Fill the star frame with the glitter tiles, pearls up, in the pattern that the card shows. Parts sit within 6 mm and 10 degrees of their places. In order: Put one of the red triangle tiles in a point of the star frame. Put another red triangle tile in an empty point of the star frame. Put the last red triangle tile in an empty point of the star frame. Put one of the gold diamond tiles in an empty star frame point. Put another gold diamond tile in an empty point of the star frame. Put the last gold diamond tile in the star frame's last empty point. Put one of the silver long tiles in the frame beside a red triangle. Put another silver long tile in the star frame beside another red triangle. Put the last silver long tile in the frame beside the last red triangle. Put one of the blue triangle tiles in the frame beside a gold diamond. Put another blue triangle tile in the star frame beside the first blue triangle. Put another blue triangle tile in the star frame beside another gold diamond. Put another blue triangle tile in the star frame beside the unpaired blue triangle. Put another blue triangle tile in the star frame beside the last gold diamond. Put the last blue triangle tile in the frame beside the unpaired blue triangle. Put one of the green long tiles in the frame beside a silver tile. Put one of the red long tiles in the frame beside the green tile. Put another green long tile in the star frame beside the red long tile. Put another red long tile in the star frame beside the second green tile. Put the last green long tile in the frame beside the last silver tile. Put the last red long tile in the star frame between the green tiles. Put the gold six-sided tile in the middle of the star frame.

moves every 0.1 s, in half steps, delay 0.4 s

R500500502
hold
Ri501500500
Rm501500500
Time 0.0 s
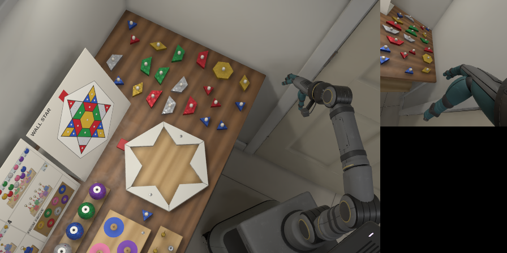C568 R615815401500600500457500590081t513490603i520589604m505590605e637774301

Ri502500500m502500500
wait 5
B503499503
B509496513
B519493525
B529490537
B537488549
B545486559
B551484566
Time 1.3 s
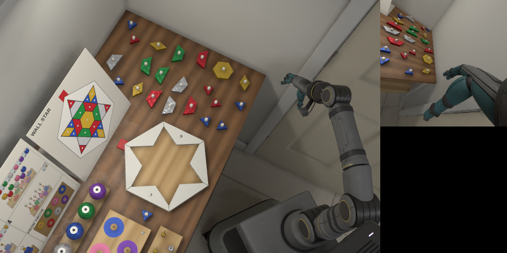C568 R613815402500600500456500590081t513490603i520589604m505590605e637774303

B555482572
B558482576
B560482578
B560482577
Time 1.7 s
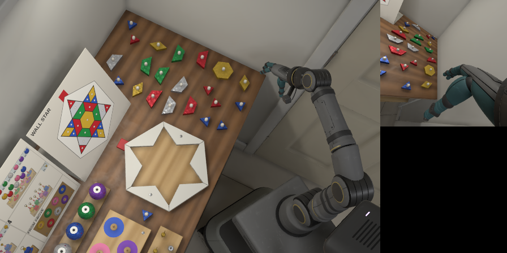C568 R595815413500600500444500583081t513490603i520589604m505590605e633774318

B557482574
B553483569
B547485562
B540487553
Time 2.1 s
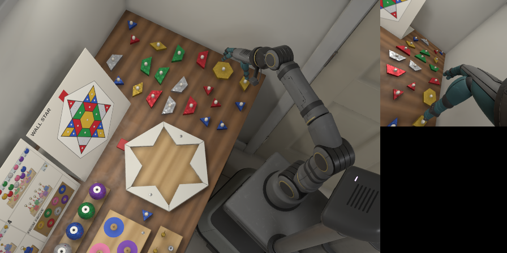C568 R564815425500600500427500568081t513490603i520589604m505590605e622774340

B532489542
B523492531
B513495518
hold
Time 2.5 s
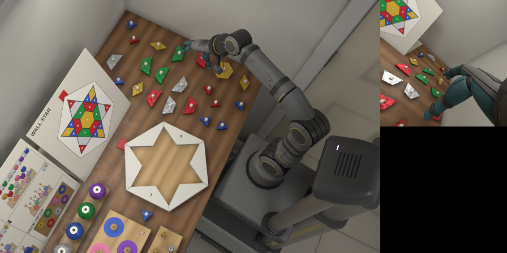C568 R533816430500600500415500552081t513490603i520589604m505590605e607774358

hold
hold
hold
R493504509t500501500i500496501m500498500
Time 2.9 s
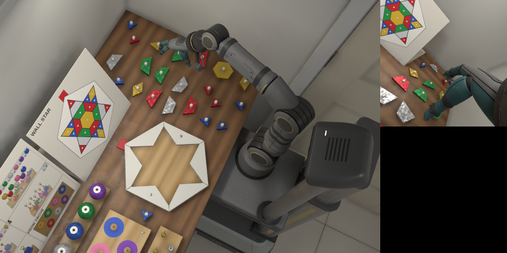C568 R519816430500600500410500544081t513490603i520589604m505590605e599774366

R486512518t500507501i500490501m500493500
R471526539t500512501i500486501m500488500
R457540557t500515501i500488500m500488500
R438552579t500512500i500489500m500488500
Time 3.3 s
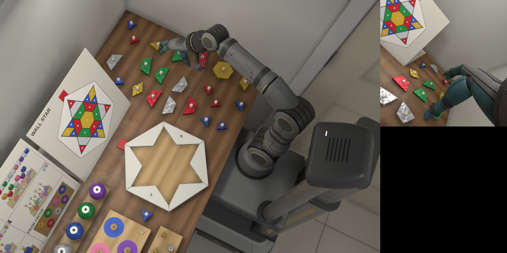C568 R519815429500600500410500543081t513490603i520589604m505590605e599774366

R428564594t500512500i500489500m500488500
R421582603t500513500i500489500m500488500
R418596607t500512500i500490500m500488500
R416604606t500509500i500494500m500495500
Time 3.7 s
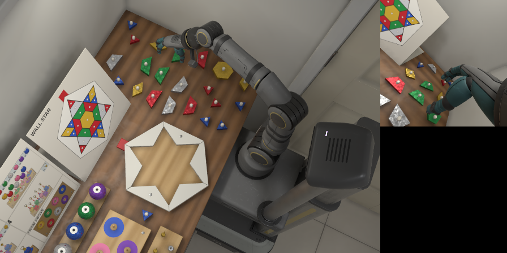C568 R514819435500600500410500543063t513501605i520575606m505579605e593774370

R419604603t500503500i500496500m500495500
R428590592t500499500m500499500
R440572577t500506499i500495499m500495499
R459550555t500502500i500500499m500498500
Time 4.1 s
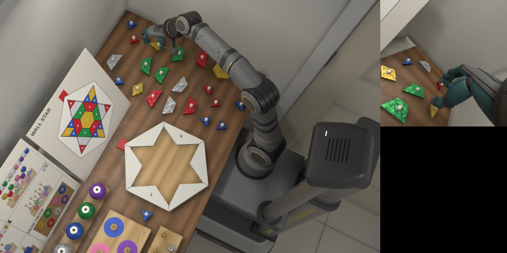C568 R500833453501600499410501543035t513516605i520562606m505564605e575781385

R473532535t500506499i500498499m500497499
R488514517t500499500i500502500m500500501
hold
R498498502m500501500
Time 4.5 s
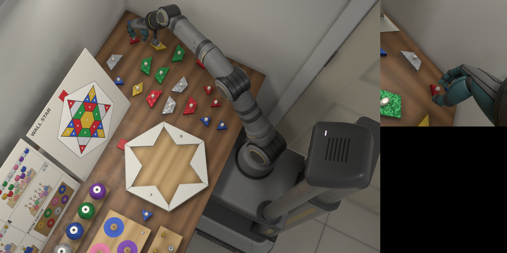C568 R488849468501600499410501543028t513519605i520558606m505560605e560799401

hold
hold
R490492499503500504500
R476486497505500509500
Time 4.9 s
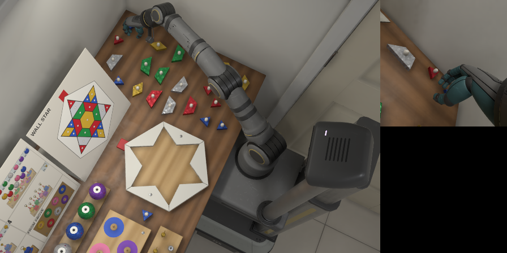C568 R483854474500600500410500543023t513522604i520557605m505558606e558806405

R449490492510500519500
R427498491513500528500
R433506492513500528500
R452508494510502519500
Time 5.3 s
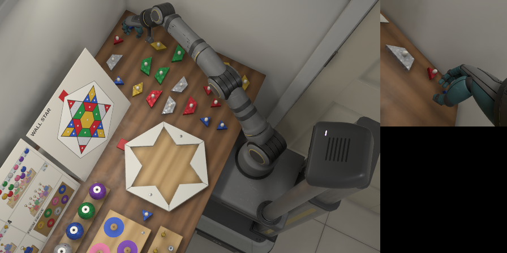C568 R482854474499600501410498543024t513521604i520558605m505558605e558806405

R478506497
R490502499501500504500
hold
hold
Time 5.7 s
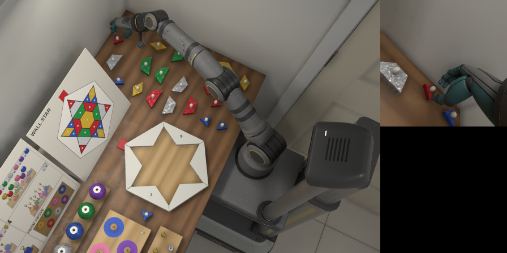C568 R470853473484598508411482543025t513521604i520558605m505558605e556807404

hold
R500512500t500505500i500497500m500496500
R500522500498500498500
R500526500i500496500m500496500
